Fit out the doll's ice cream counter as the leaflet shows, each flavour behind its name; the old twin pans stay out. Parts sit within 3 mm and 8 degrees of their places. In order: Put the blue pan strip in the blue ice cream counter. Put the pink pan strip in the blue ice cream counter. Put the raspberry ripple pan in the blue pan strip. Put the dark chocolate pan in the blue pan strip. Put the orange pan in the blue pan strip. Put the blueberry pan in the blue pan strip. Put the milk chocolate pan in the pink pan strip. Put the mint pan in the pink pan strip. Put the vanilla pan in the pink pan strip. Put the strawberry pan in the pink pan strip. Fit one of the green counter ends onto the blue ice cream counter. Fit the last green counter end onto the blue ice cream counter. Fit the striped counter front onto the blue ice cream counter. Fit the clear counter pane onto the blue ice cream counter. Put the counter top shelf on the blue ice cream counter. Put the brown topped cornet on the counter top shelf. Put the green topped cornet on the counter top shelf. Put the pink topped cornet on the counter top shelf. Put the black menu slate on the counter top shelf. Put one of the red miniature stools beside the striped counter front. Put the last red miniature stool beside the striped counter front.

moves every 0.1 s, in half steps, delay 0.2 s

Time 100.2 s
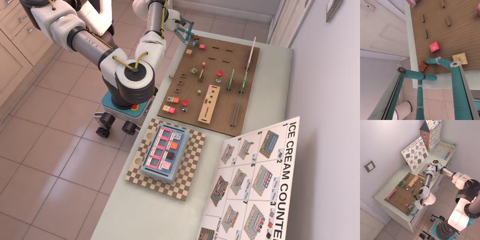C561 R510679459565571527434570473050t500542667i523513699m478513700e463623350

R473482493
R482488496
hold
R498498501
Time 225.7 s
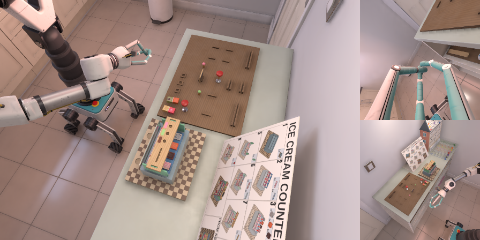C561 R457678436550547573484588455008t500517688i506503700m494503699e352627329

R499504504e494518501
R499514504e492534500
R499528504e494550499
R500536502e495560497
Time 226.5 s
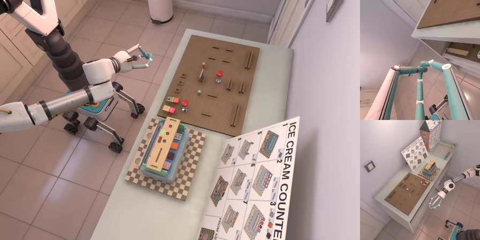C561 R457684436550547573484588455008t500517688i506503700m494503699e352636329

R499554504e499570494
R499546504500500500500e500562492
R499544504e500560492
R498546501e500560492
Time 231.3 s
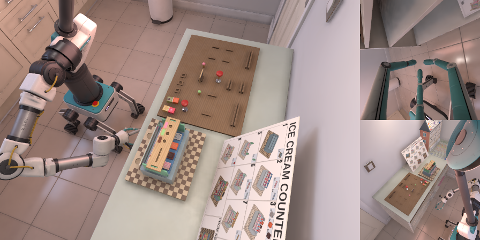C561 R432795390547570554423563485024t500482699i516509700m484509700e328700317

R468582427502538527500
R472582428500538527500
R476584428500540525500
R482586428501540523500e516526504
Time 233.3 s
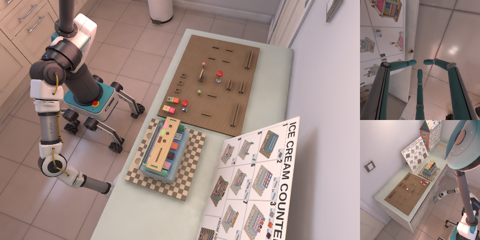C561 R439865336538591518423521560024t500482699i516509700m484509700e350734329

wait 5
R502494500
hold
hold
R500496502
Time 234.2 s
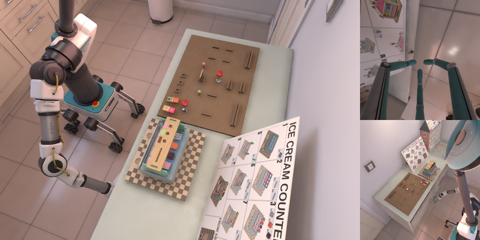C561 R439865336538591518423521560024t500482699i516509700m484509700e350734329

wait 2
R507502498499500498500
R514508493499498496500
R524516487498498489500
R531524483499496485500
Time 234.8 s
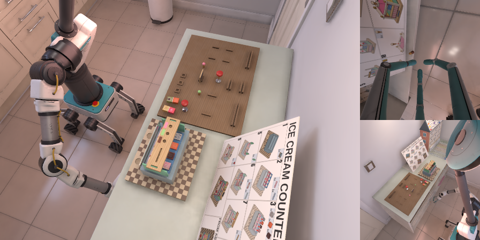C561 R441866335539590518423522560024t500482699i516509700m484509700e350735330

R535532482498496483500
R534536486496496483500
R528536494496496483500
R523534499497498487500
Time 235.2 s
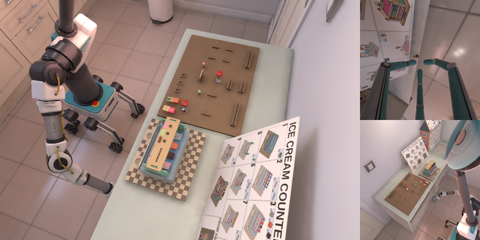C561 R447871332547586519423529557024t500482699i516509700m484509700e352745338

R518528504498500491500
R513518505497500495500
R507508504
hold
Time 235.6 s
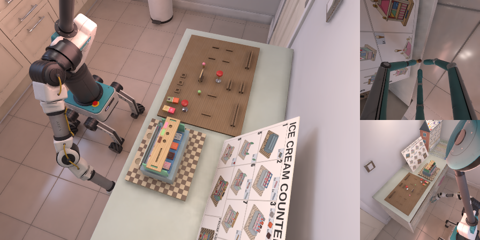C561 R451876332552584519425534556024t500482699i516509700m484509700e355751345

hold
hold
hold
R506504499
R510510500
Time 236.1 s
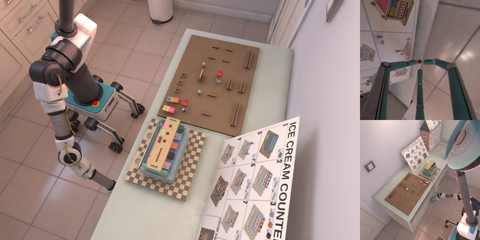C561 R451878332552583518425535556024t500482699i516509700m484509700e356753347

R516518504
R515520506
R513516505
R509512504
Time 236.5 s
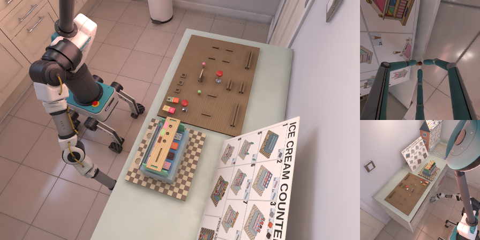C561 R453880332552583518425535556024t500482699i516509700m484509700e359755349

R505504503
hold
hold
hold
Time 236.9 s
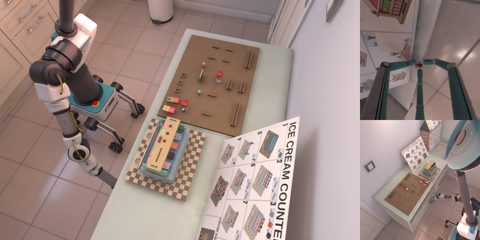C561 R455883333552583518425535556024t500482699i516509700m484509700e364757353

Rt500505500i495497500m505497500
hold
Rt500505500i495497500
Rt500505500i496497500m505497500
Rt500503499i496497498m504498498
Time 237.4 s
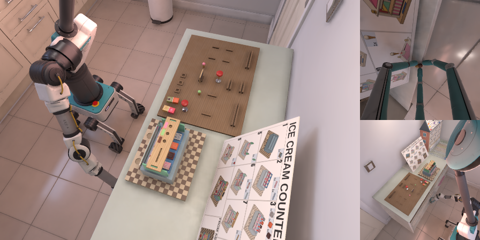C561 R455883333552583518425535556013t500487699i511506700m488507700e364757353

Rt500506497i491495496m509495496
Rt500506497i491495496
Ri492496497
hold
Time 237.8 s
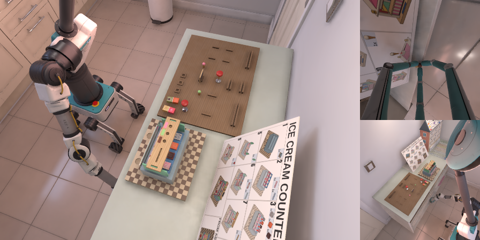C561 R455883333552583518425535556009t500489699i509505699m490506699e364757353

hold
R494490501
R487484501
R479478501
R475474502
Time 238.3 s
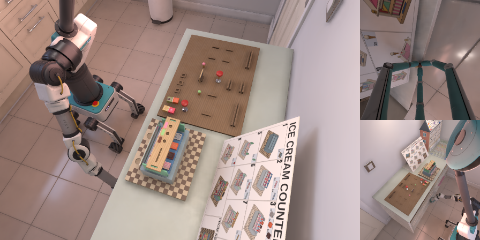C561 R455883333552583518425535556009t500489698i509505699m490506699e364757353

R463462501498498500500
R452450503496494499500
R441428505492490500500
R434412509492488500500
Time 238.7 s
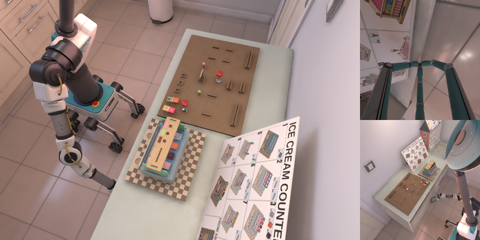C561 R450878333552584517424535555009t500489698i509505699m490506699e356754348

R433396513490486500500
R437388516490484500500
R444382518487480501500
R452378519487480501500
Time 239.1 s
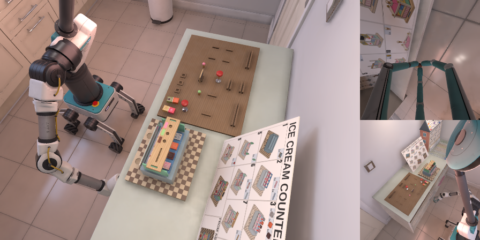C561 R438863334551585516421538547009t500489698i509505699m490506699e340740335

R460376521487478501500
R466376523487478501500
R472374522485476503500t500505499m507494497
R476374523485476503500
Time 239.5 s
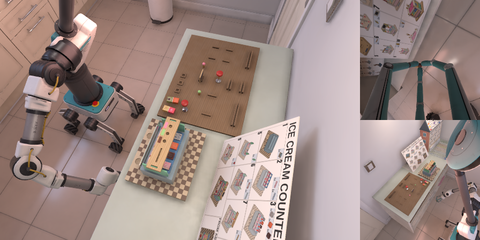C561 R429840337548586514415542532009t500489698i509505699m490506699e332712319

R482374524485476503500
R485374527485476503500
R488374526485474505500
R490374524483474504500
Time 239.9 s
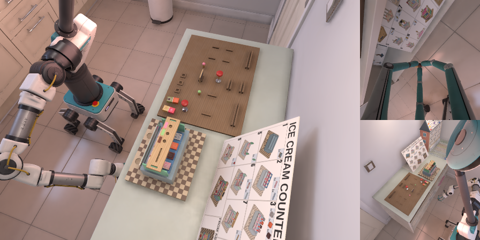C561 R425821340546588512412544518009t500489699i509505699m490505699e328698316

R491374522485474505500t500506498m508496497
R491374520485474503500
R491374519485474503500
R491374519485474505500
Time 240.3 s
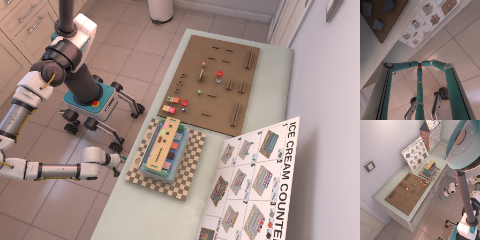C561 R423799344542590510410543500009t500489699i509505699m490505699e323683316

R492374517485474505500e468448515
R492374517485474505500
R494374515487474503500
R495374513487474503500
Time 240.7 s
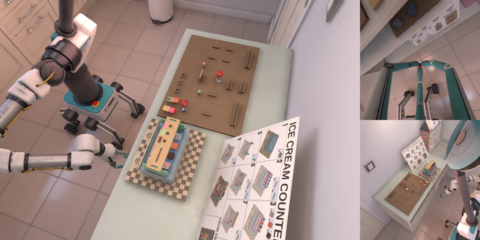C561 R421778346539592507410540482009t500489699i509505699m490505699e317671318

R495374511487476503500
R495372511487476503500
R498370510489478504500
R498370510490478506500e493496504
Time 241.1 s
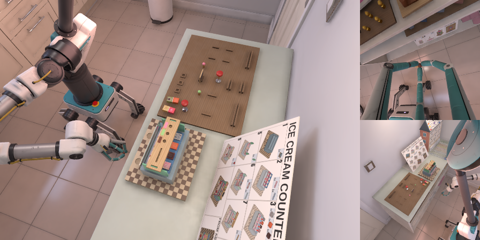C561 R420756348536593505414536465009t500489699i509505699m490505699e311663321

R498370508491480504500e500510500
R498370508491480504500e508514494
R499372506491482504500e520524484
R499378506491484504500
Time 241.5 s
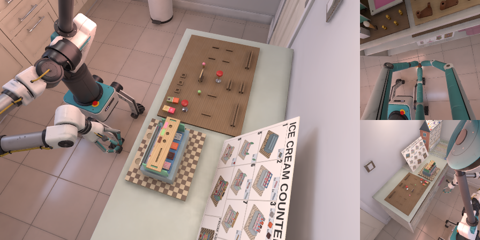C561 R419733349533594504418531452009t500489699i509505699m490505699e309661323

R501394504493488502500
R499412504496490501500
R499436504498494501500
R499458504
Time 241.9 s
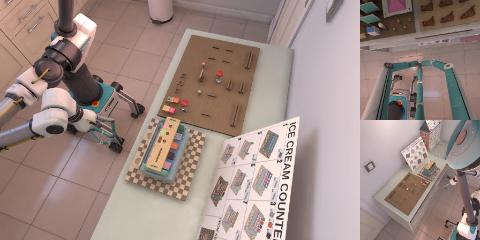C561 R419713350532595502423527443009t500489699i509505699m490505699e314666320

R500478502
R500488502
hold
hold
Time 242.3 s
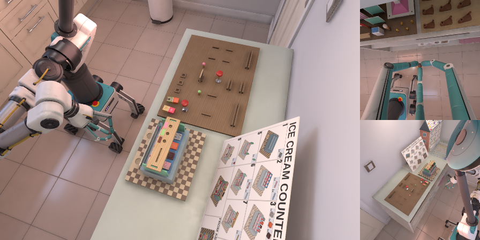C561 R419706349531595502424526441009t500489699i509505699m490505699e320671317

hold
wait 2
R503498505
hold
hold
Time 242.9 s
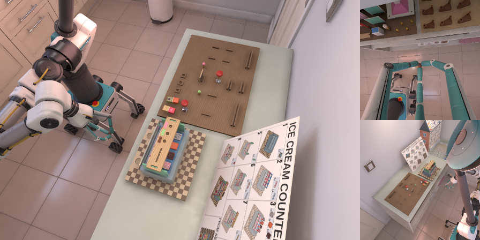C561 R419706350531595502424526441009t500489699i509505699m490505699e321671317

hold
hold
R499494504
R499486504498498500500e496492501
R499474504i493495497e498486501
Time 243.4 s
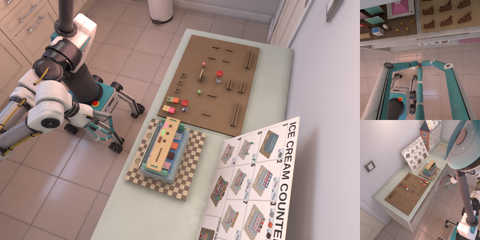C561 R419706350531595502424526441009t500489699i509505699m490505699e321672316

R499462504e500482500
R499454506500500498500e504480499
R499446504e517490498
R499442504e521494497
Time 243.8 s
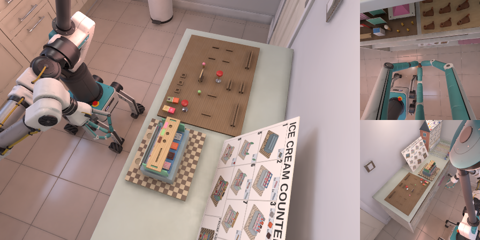C561 R419703350532595502424526440009t500489699i509505699m490505699e322670316

R499438504498500500500e521486499
R497438503e514472503
R499438504e507464506
R501440504e504462507
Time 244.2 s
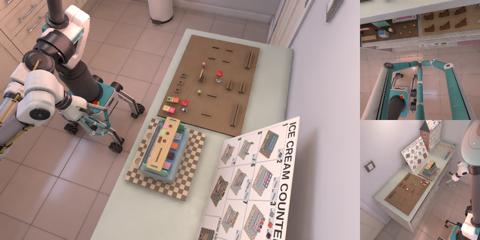C561 R419693350532595502424527440009t500489699i509505699m490505699e326669315

R501440504e500460508
R499442504e498456510
R500442502e494454509
R500442502e494454509
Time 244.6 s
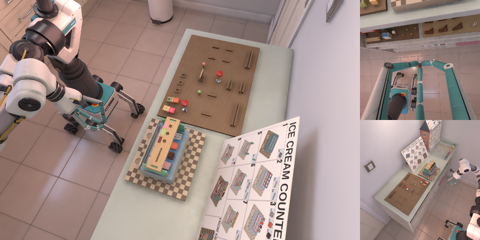C561 R418683350532595502425527440009t500489699i509505699m490505699e329662316

R501444502e491454510
R501442504e494454509
R499444504e491454510
R499444504e491452510
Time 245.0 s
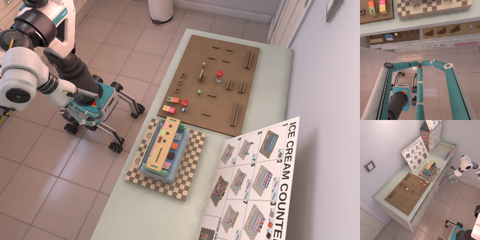C561 R418673350532595502424527440009t500489699i509505699m490505699e330654318

R500446502e489450510
R501444502e489450510
R501446502e489450510
R501444504e489450510
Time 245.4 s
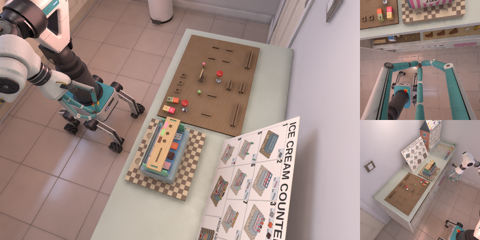C561 R418662350532595501424527440009t500489699i509505699m490505699e330643320

R499444504e489448510
R501444502e490448508
R501450502e490452508
R501452502e490452508
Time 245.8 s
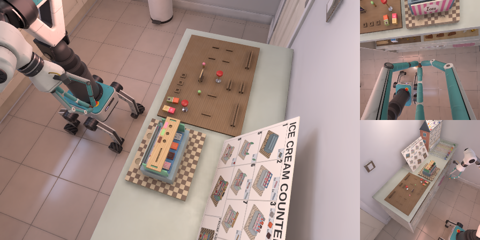C561 R419654350532595501424527440009t500489699i509505699m490505699e329637321

R500452502e490452508
R500452502500500500500i493497498m507495498e490452508
R500454502e488452507
R501462502e484454506
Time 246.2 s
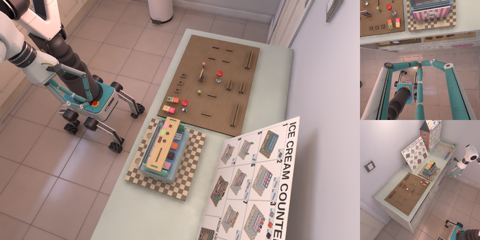C561 R419645350532595501424526440009t500489699i509505699m490505699e329626323

R501472504e486464505
Re489480504
R500492502502500500500
R500496502
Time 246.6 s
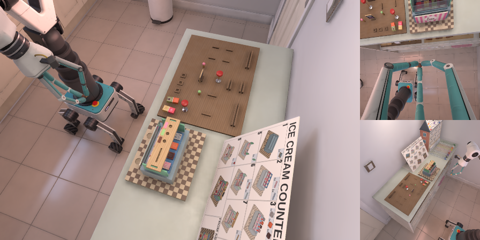C561 R419639350532595502424526440009t500489699i509505699m490505699e328620324

hold
hold
hold
B508500500
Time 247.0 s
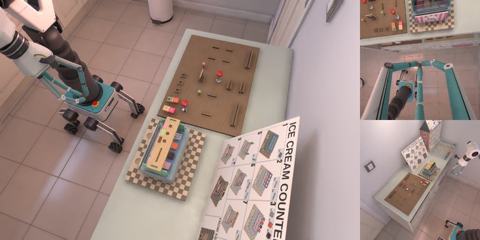C561 R419639350531595503424527440009t500489699i509505699m490505699e328620324

B522500499
R506498501500500502500 B537500499
R506500499 B548500499
Ri494495497m508495497 B555499499
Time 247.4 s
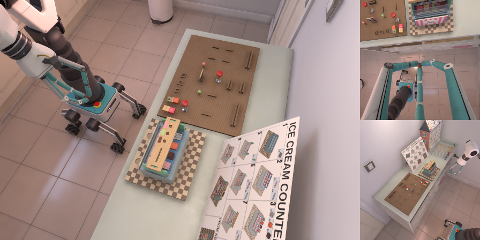C561 R424638348532595502424527441009t500489699i509505699m490505699e331620322

B558499499
B556500499
B550500499
B539500500
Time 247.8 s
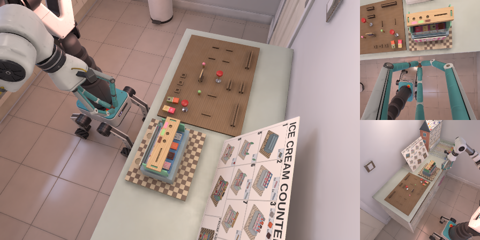C561 R446639337531595502424526441009t500489699i509505699m490505699e352620313

B525500500
hold
hold
hold
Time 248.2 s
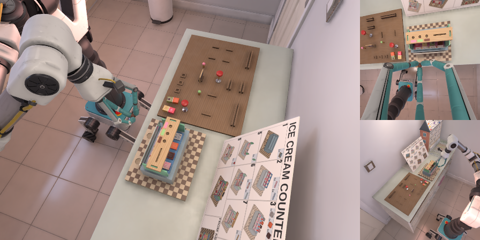C561 R460639331531595502424526441009t500489699i509504699m490505699e368619306

hold
hold
hold
hold
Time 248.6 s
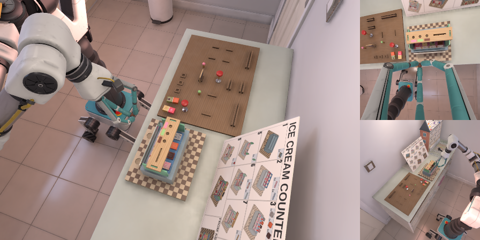C561 R459639332531595502424526441009t500489699i509504699m490505699e368619306

R502498500499496498500i493497498
R507498496497490497500e484492498
R514496491496480493500e476484498
R519496488492470490500e474486498
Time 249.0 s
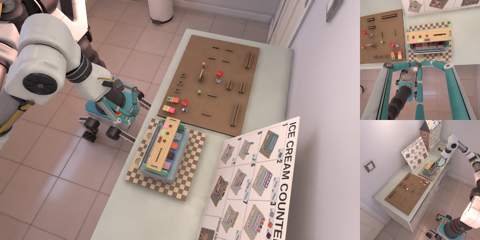C561 R459639331531595502425526440009t500489699i509505699m490505699e368620306

R524496485489458485500
R527498482486450480500
R527496480485444478500
R523496481481442475500
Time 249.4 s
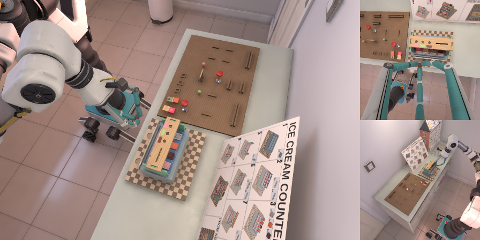C561 R463639329537593504440527425009t500489699i509505699m490505699e365618306

R523496483479442475500
R523498483477444474500e464510504
R523500483475444474500
R522500485474446473500
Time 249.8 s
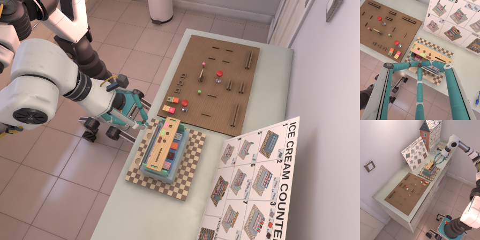C561 R468638325547588509473524407009t500489699i509505699m490505699e359618306

R520500486474450473500
R519500488473454475500
R519502488475456476500
R519504488476460478500
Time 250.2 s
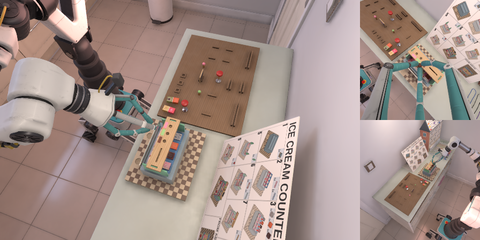C561 R474638322558580513511508401009t500489699i509505699m490505699e352620307

R517506488476464478500
R515508489476468480500
R514510491478470480500
R514510493479472483500
